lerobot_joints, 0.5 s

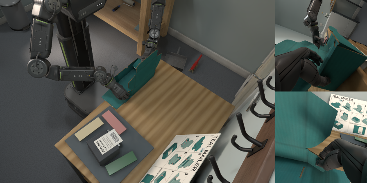R joints 20 44 -48 106 15 -44 81, 513 -145 865, 16 48 -86, 97 -22 6, 0, tips 12 35 104, 16 45 106, 3 44 106, -10 42 102, -23 40 91. L joints 56 50 -96 101 -32 6 61, 480 78 878, 47 -31 -83, -2 93 -37, 42, tips 12 -12 105, 17 -67 105, 3 -67 105, -11 -64 103, -23 -66 92. Torso joints 799. Base. Camera 928 -660 1868, -31 47 -83, 77 64 7
{"right_j1.pos": 20.0, "right_j2.pos": 44.4, "right_j3.pos": -48.1, "right_j4.pos": 106.2, "right_j5.pos": 15.2, "right_j6.pos": -43.8, "right_j7.pos": 80.6, "right_grip.pos": 0, "right_thumb_x.pos": 12.4, "right_thumb_y.pos": 34.5, "right_thumb_z.pos": 104.3, "right_index_x.pos": 16.0, "right_index_y.pos": 45.3, "right_index_z.pos": 105.6, "right_middle_x.pos": 3.0, "right_middle_y.pos": 44.5, "right_middle_z.pos": 105.9, "right_ring_x.pos": -10.1, "right_ring_y.pos": 42.3, "right_ring_z.pos": 102.0, "right_little_x.pos": -22.9, "right_little_y.pos": 40.1, "right_little_z.pos": 91.2, "left_j1.pos": 55.8, "left_j2.pos": 50.5, "left_j3.pos": -95.5, "left_j4.pos": 100.5, "left_j5.pos": -31.9, "left_j6.pos": 5.7, "left_j7.pos": 60.8, "left_grip.pos": 52, "left_thumb_x.pos": 11.8, "left_thumb_y.pos": -12.2, "left_thumb_z.pos": 104.8, "left_index_x.pos": 17.0, "left_index_y.pos": -67.1, "left_index_z.pos": 105.3, "left_middle_x.pos": 3.5, "left_middle_y.pos": -66.7, "left_middle_z.pos": 105.4, "left_ring_x.pos": -10.7, "left_ring_y.pos": -64.2, "left_ring_z.pos": 102.6, "left_little_x.pos": -22.8, "left_little_y.pos": -66.0, "left_little_z.pos": 91.9, "t1.pos": 799.4, "forward.pos": 0.0, "left.pos": 0.0, "turn_left.pos": 0.0}

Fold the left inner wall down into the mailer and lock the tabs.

{"right_j1.pos": 20.1, "right_j2.pos": 44.3, "right_j3.pos": -48.3, "right_j4.pos": 106.0, "right_j5.pos": 15.4, "right_j6.pos": -43.9, "right_j7.pos": 80.5, "right_grip.pos": 0, "right_thumb_x.pos": 12.6, "right_thumb_y.pos": 51.5, "right_thumb_z.pos": 97.3, "right_index_x.pos": 16.3, "right_index_y.pos": 32.5, "right_index_z.pos": 100.1, "right_middle_x.pos": 3.9, "right_middle_y.pos": 41.6, "right_middle_z.pos": 104.0, "right_ring_x.pos": -10.4, "right_ring_y.pos": 40.6, "right_ring_z.pos": 101.3, "right_little_x.pos": -22.9, "right_little_y.pos": 40.1, "right_little_z.pos": 91.2, "left_j1.pos": 87.5, "left_j2.pos": 34.8, "left_j3.pos": -136.7, "left_j4.pos": 107.5, "left_j5.pos": -19.1, "left_j6.pos": -23.5, "left_j7.pos": 58.9, "left_grip.pos": 39, "left_thumb_x.pos": 13.4, "left_thumb_y.pos": -21.9, "left_thumb_z.pos": 103.3, "left_index_x.pos": 17.3, "left_index_y.pos": -65.5, "left_index_z.pos": 105.4, "left_middle_x.pos": 3.5, "left_middle_y.pos": -64.5, "left_middle_z.pos": 104.4, "left_ring_x.pos": -10.7, "left_ring_y.pos": -63.6, "left_ring_z.pos": 102.6, "left_little_x.pos": -22.8, "left_little_y.pos": -64.0, "left_little_z.pos": 91.9, "t1.pos": 798.6, "forward.pos": 0.0, "left.pos": -0.1, "turn_left.pos": 0.0}
